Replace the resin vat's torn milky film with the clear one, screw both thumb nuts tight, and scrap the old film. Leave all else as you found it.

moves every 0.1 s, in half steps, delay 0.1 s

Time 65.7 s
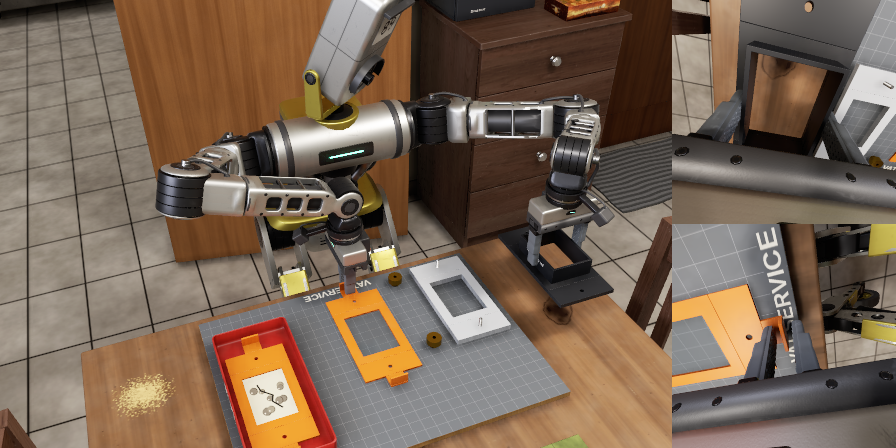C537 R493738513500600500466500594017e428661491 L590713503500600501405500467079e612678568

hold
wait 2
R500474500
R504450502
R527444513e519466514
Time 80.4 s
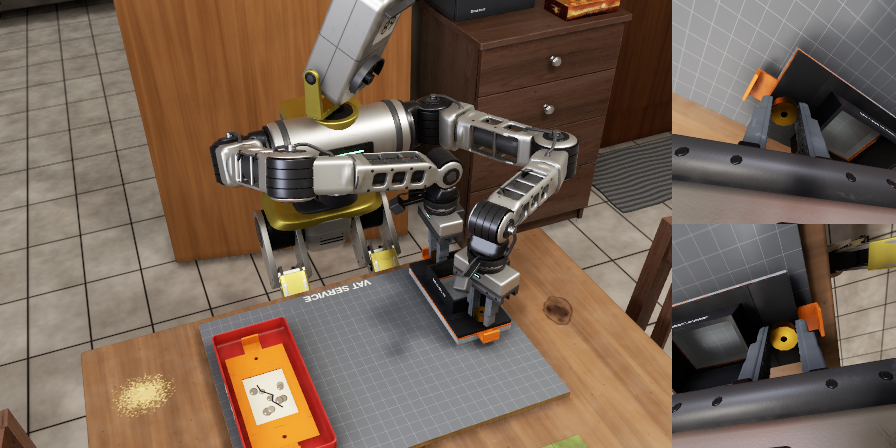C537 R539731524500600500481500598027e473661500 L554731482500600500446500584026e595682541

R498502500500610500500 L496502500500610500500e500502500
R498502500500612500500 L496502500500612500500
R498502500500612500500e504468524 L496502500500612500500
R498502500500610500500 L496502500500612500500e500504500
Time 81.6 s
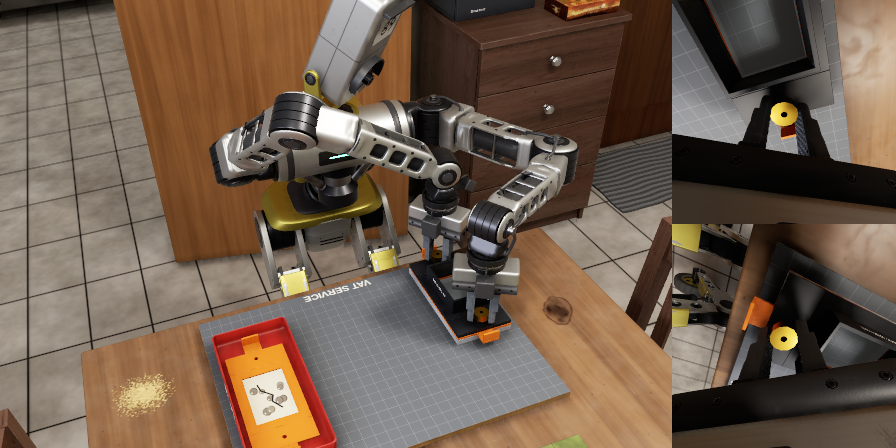C537 R539731524500600500579500438027e475643516 L554731482500600499596500473026e595685541

hold
R500502500500500500500
R500502500500500500510 L498502502502500500510
R500502500500498500509
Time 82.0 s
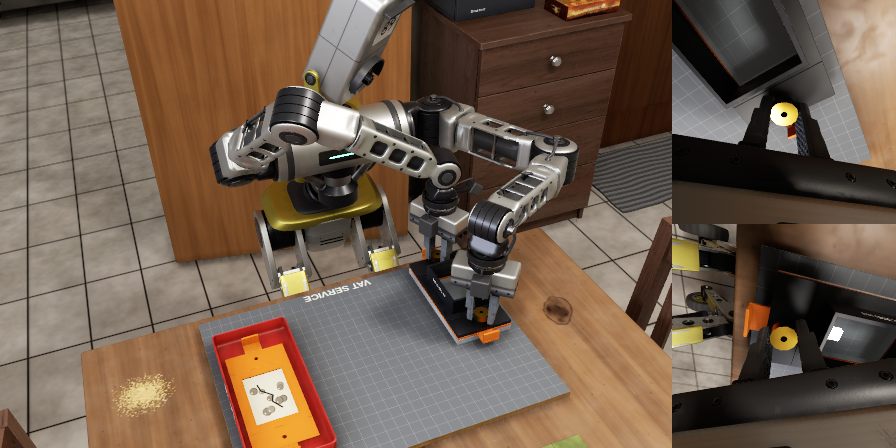C537 R539731524500600500571500430027e476642517 L554731482500600499592500462026e595685541

hold
L498502502500498500500
hold
hold
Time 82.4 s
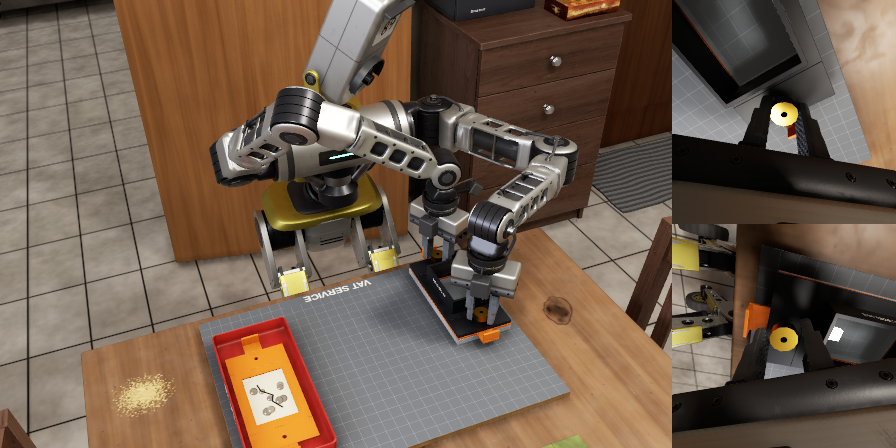C537 R539731524500600500572500430036e476642517 L554731482500600500592500462035e595685541

R500500500500494500500 L502500500500492500500
R500500500500456500500 L502500500500454500500e500494500
R500500500500414500500 L500500500500414500500
R500500500500394500500 L500498498500394500500
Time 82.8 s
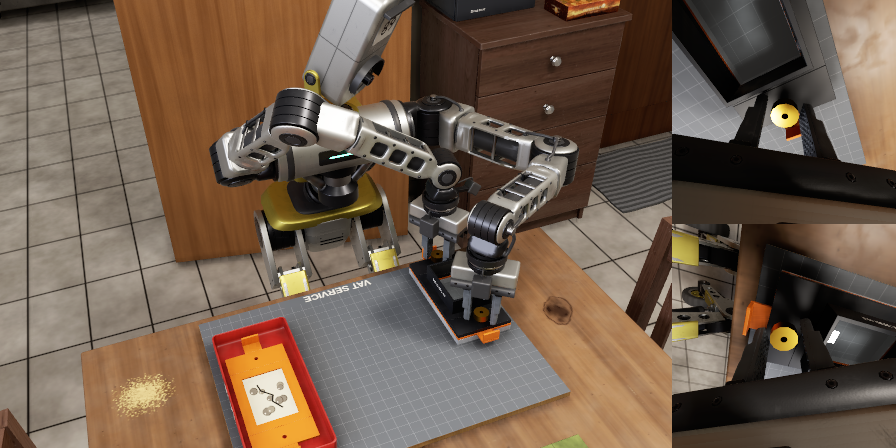C537 R539731524500600500580500440036e475643515 L554731482500600500597500475036e595685541

R500500500500390500500 L500500500500390500500e498494498
R500500500500390500500 L500500500500390500500
R500500500500390500500 L500500500500390500500
R500500500500390500500 L500500500500390500500e500494502
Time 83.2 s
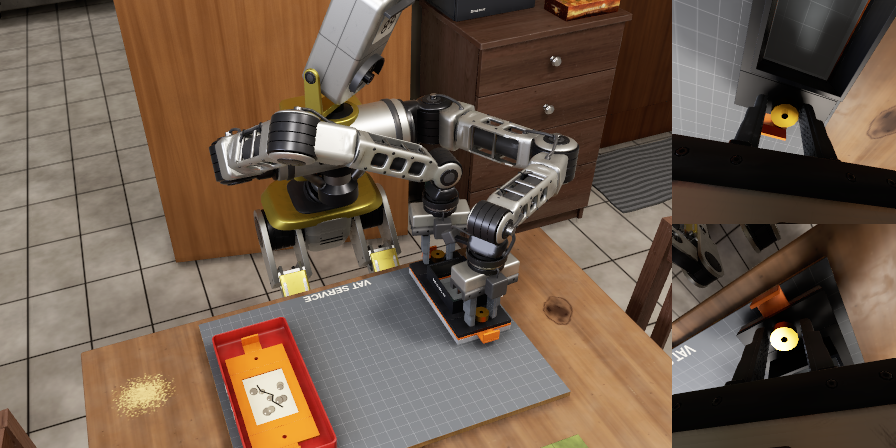C537 R539731524500600500599500516036e474649508 L554731482500600500586500551036e595684541

R500500500500390500500e496530482 L500500500500390500500
R500500500500390500500 L500498500500390500500
R500500500500390500500 L500500500500390500500
R500502500500390500500 L500502500500390500500
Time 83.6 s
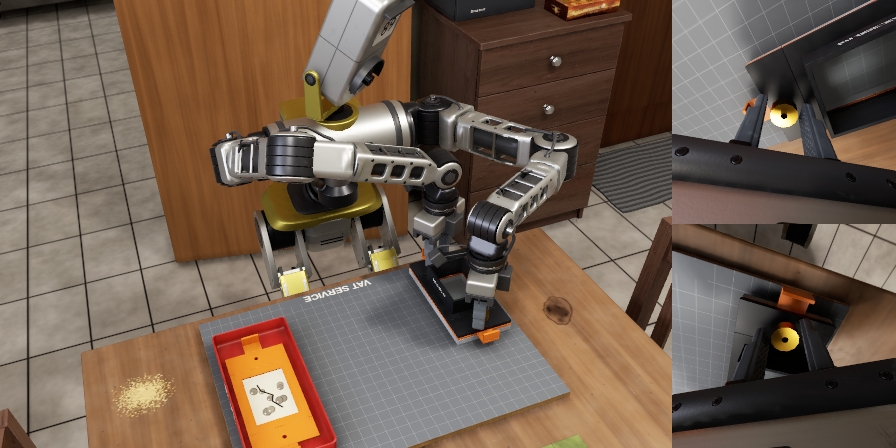C537 R539731524500600500556500583036e473655504 L554731482500600500522500598036e595683541

R500500500500390500500 L500500500500390500500
R500500500500390500500 L500500500500390500500e500496500
R500500500500390500500 L500500500500390500500
R500500500500390500500 L500500500500388500500
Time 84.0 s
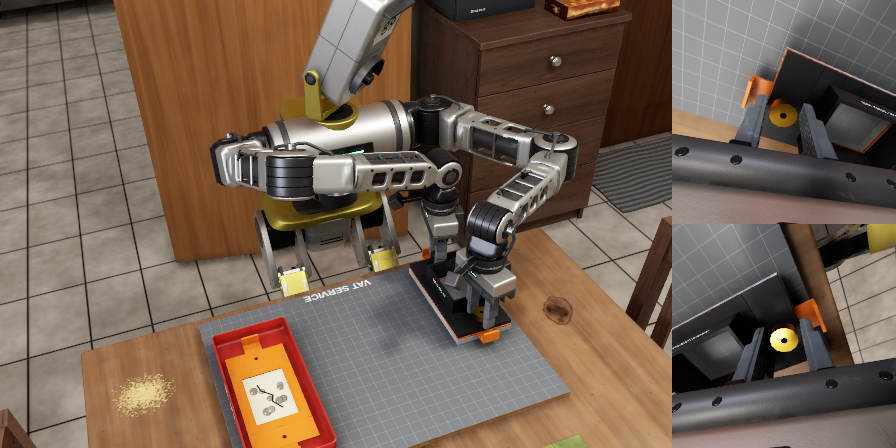C537 R539731524500600500478500598036e472662500 L554731482500600500444500583036e595683541

R500500500500390500500 L500500500500388500500e500492502
R500500500500390500500 L500500500500390500500
R500500500500390500500e499516494 L500498500500390500500
R500500500500390500500 L500500500500390500500
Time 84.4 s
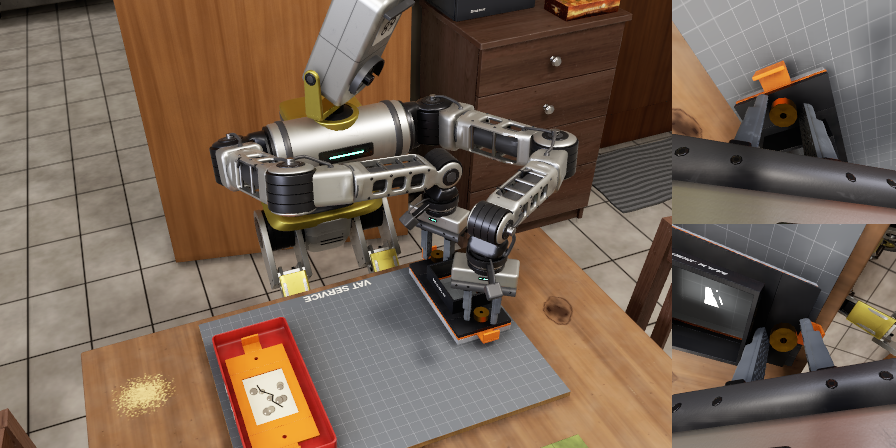C537 R539731524500600500414500551036e472667498 L554731482500600500401500516036e595682541

R500500500500390500500 L500500500500390500500
R500500500500390500500 L500500500500390500500e502492504
R502500500500390500500 L500500500500390500500
R500500500500390500500 L500500500500390500500
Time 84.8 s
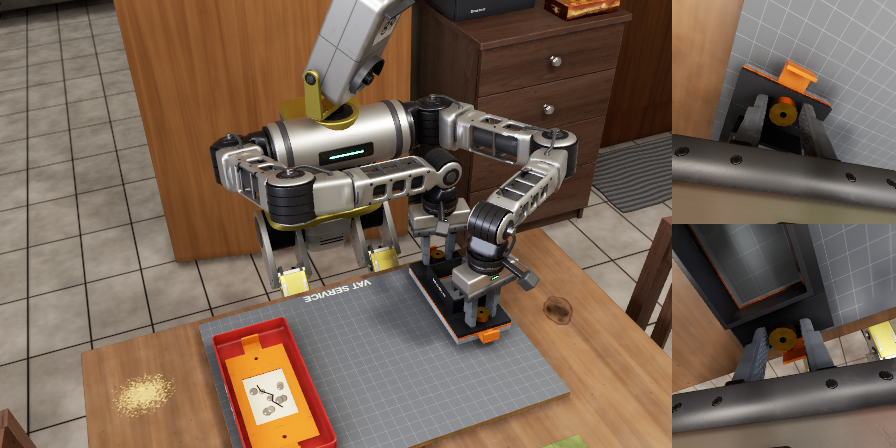C537 R539731524500600500404500473036e472671496 L554731482500600501421500439036e595681541

R500500500500390500500 L500500500500390500500
R500500500500390500500 L500500500500390500500
R500500500500398500500 L502500500498396500500e502492502
R500500500498434500500 L502500500498434500500
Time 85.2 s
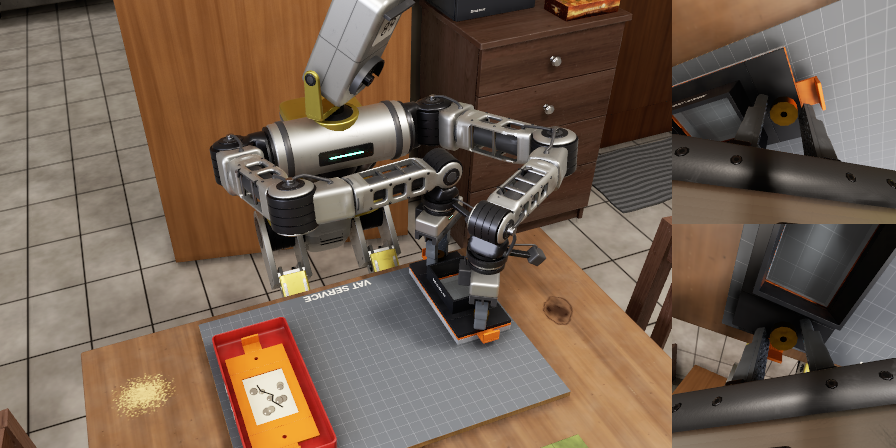C537 R539731524500600501453501412036e472675496 L554731482500600500490500401036e595680541

L500500500500476500500
hold
R500500500500500500464 L500500500500500500464
hold
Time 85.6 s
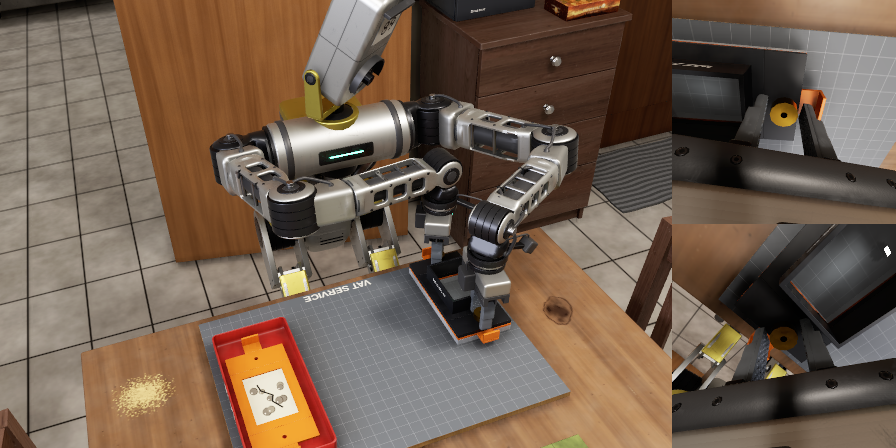C537 R539731524500600500481500402036e473676495 L554731482500600500519500402036e595679541

hold
hold
R500500500500508500500 L500498500500508500500
R500500500500546500500 L500498500500546500500
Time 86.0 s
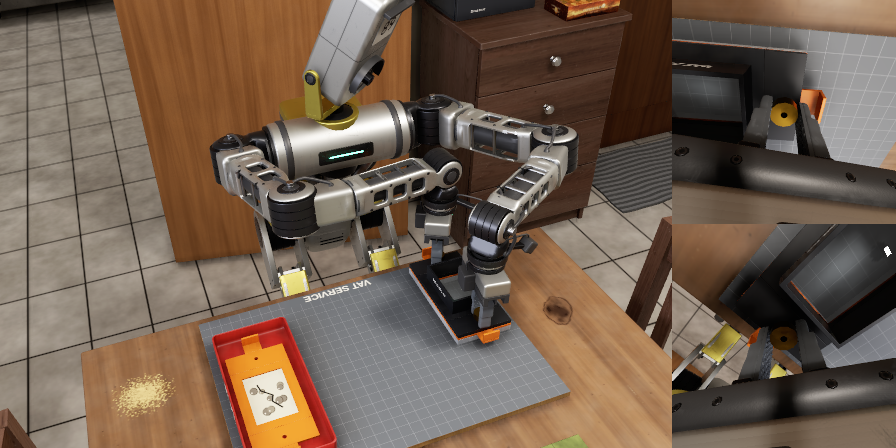C537 R539731524500600500481500402027e473676495 L554731482500600500519500402027e595679541

R500500500500586500500e500482504 L500498500500586500500
R500500500500606500500 L500500500500606500500
R500500500500610500500 L500500500500610500500e500502500
R500500500502610500500 L500500500500610500500
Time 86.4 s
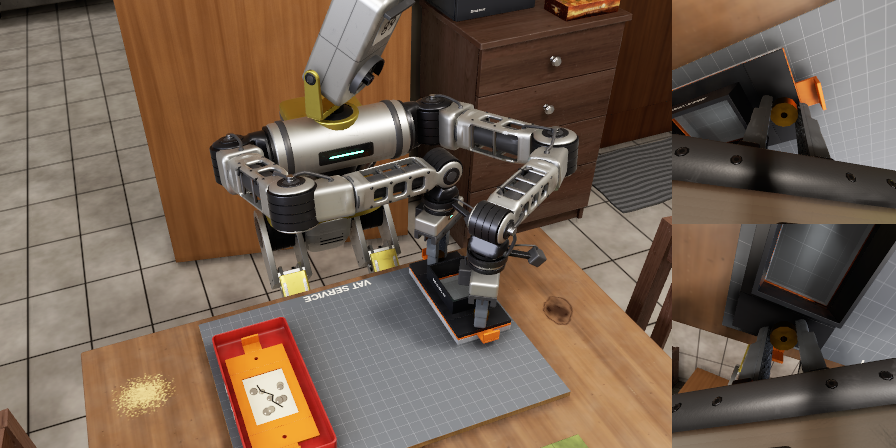C537 R539731524500600500434500425027e473673496 L554731482500600500467500405027e595681541

R500500500500610500500 L500498500500610500500
R500500498500610500500 L500498500500612500500
R500500498500610500500 L500500498500612500500e498500498
R500500498500612500500 L500500498500610500500
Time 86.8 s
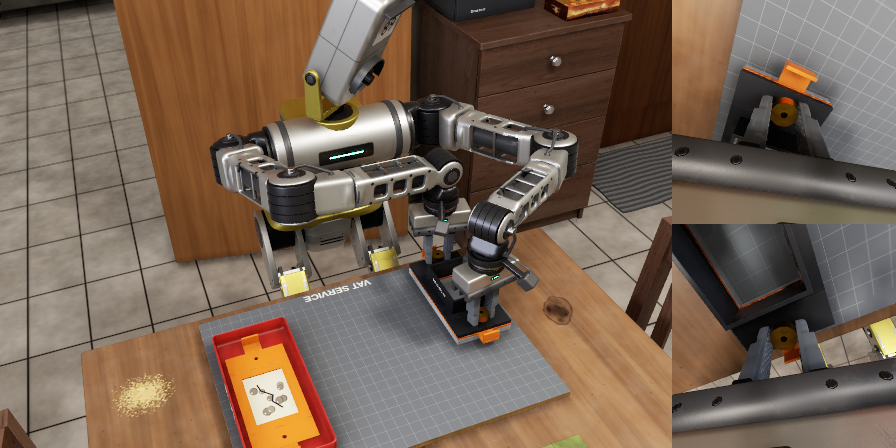C537 R539731524500600500400500496027e473670497 L554731482500600500409500459027e595682541

R500500498500612500500 L500500498500610500500
R498500500500610500500e499472510 L500500500500610500500
R498500500500610500500 L500498500500610500500
R498500500500610500500 L500500500500610500500e498498498
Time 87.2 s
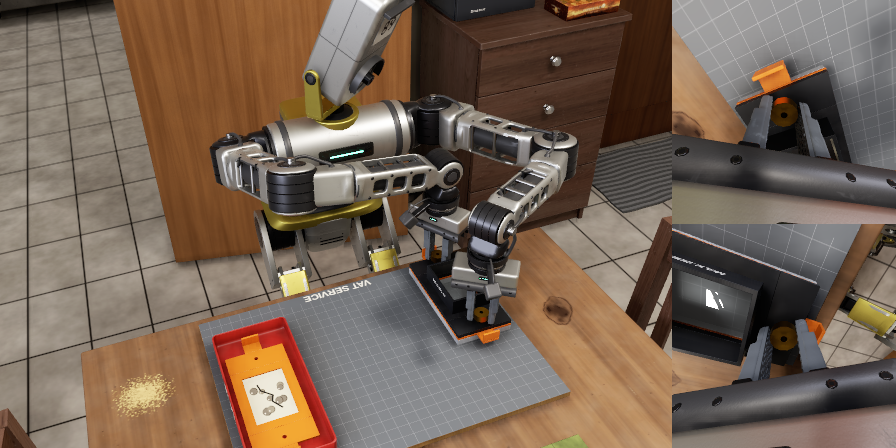C537 R539731524500600500429500570027e473665498 L554731482500600500408500538027e595682541

R498500500500610500500 L498500498500610500500
R498500500500610500500 L498500498500610500500
R498500500500610500500 L498500500500610500500
R498500500500610500500 L498500500500612500500e500500500
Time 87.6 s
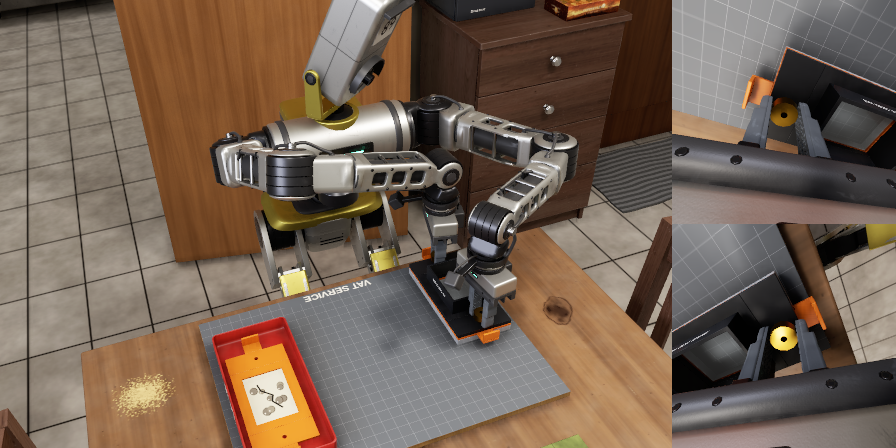C537 R539731524500600500502500600027e472660501 L554731482500600500464500593027e595683541

R498500500500610500500 L498498500500612500500
R498500500500610500500 L498500500500610500500
R498500500500610500500e506466525 L498500500500610500500
R498500502500610500500 L498500500500610500500
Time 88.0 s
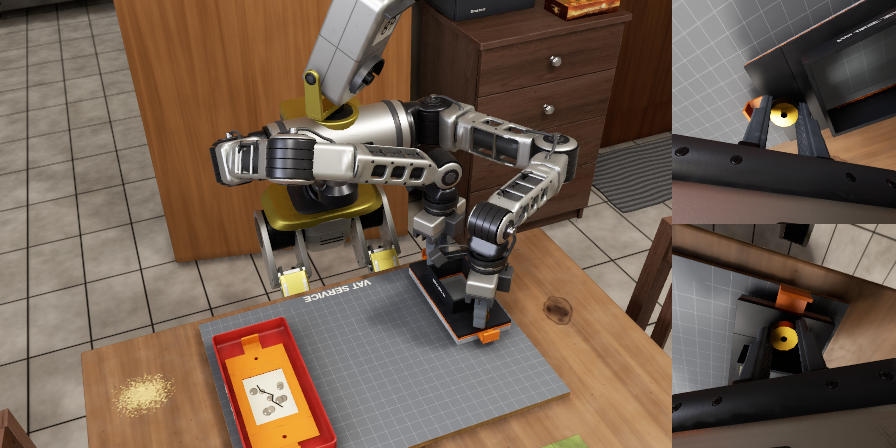C537 R539731524500600500574500567027e473655504 L554731482500600500543500590027e595684541

R500500502500610500500 L498500500500610500500e500500500
R500500502500610500500 L500500500500612500500
R500500502500610500500 L500500500500612500500
R500500502500610500500 L500500500500610500500e500500500
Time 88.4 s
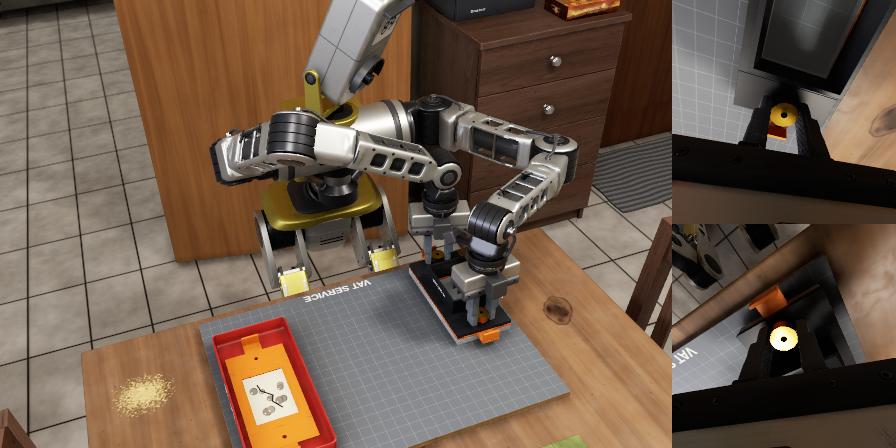C537 R539731524500600500600500493027e474648510 L554731482500600500595500530027e595684541

R500500502500602500500 L500500500500602500500
R500500502500566500500 L500498500500566500500
hold
hold
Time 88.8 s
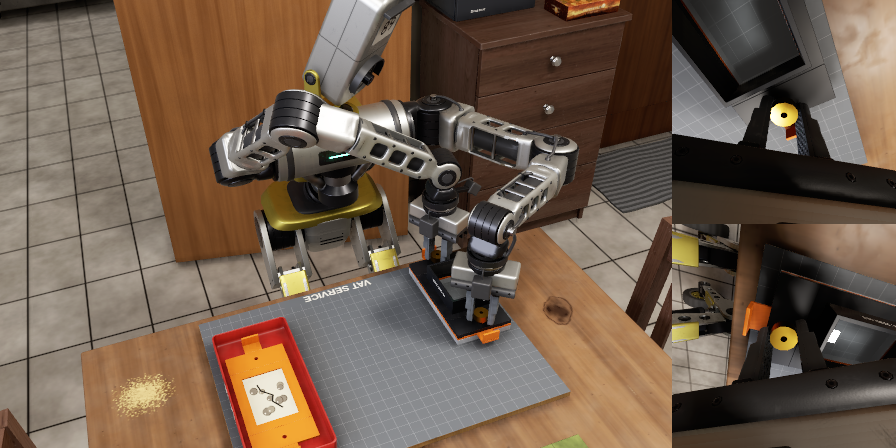C537 R539731524500600500573500431027e476643516 L554731482500600500593500464027e595685541

hold
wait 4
R500500500500500500510 L500496500500500500510
R500500500500500500509
R500500500
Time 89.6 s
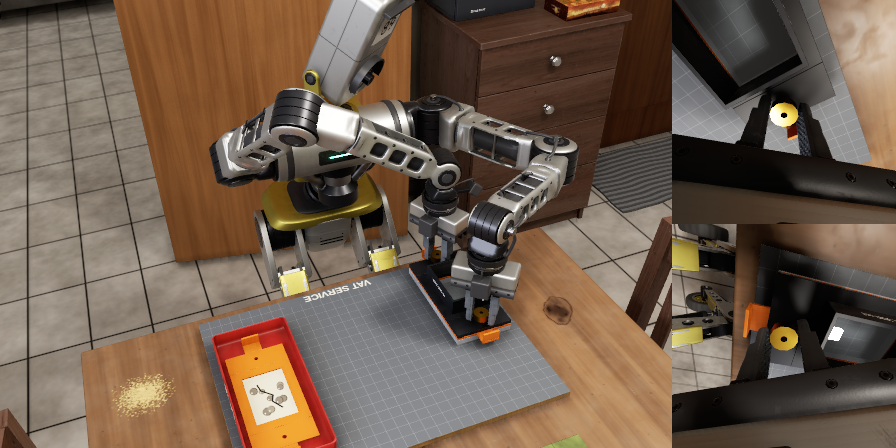C537 R539731524500600500571500430037e476642516 L554731482500600500593500462037e595685541

R500500500500498500500
R500500500500474500500 L500502502500476500500
R500500500500432500500 L500502502500432500500
R500500500500402500500 L502500500500402500500e500496500
